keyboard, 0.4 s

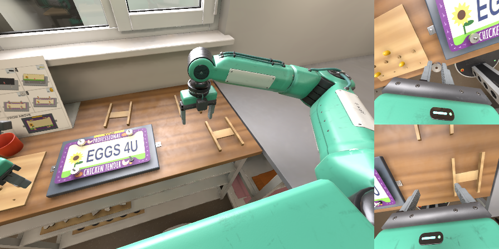R 38 406 396, 0 100 1, 96 -1 27, 92. L -475 431 165, -1 100 1, 96 1 -27, 24. Base. Head -16 48. Camera 523, 0 75 67, 100 0 0

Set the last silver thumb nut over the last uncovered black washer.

L> d84 w31 q10 x8
